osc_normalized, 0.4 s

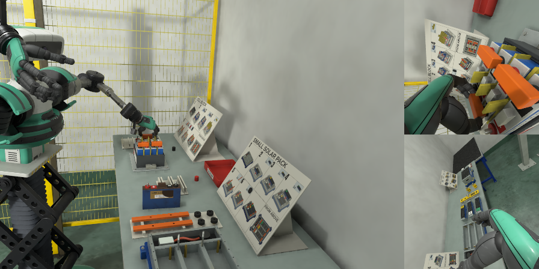R 333 -406 569, 90 24 -35, 8 -91 -41, 96, tips 15 -12 123, 21 106 124, 4 106 125, -13 107 122, -28 104 102. L 388 427 133, -19 59 -78, -96 -30 0, 47, tips 14 -16 124, 23 -78 125, 6 -78 125, -10 -42 56, -22 -42 51. Base. Camera 663 -1151 700, 1 95 -33, 100 1 7

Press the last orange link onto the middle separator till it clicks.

[0.000, 0.000, 0.000, 0.000, 0.000, 0.000, -1.00, 0.000, 0.000, 0.000, 0.000, 0.000, 0.000, 0.000, 0.000, 0.000, 0.000, 0.000, 0.000, 0.000, 0.000, 0.000, 0.001, -0.001, -0.031, 0.000, 0.000, 0.000, 0.32, 0.002, -0.019, -0.007, 0.001, 0.008, 0.000, 0.002, 0.013, -0.006, 0.000, 0.000, 0.000, 0.000, 0.000, 0.000, 0.000, 0.000, 0.000]
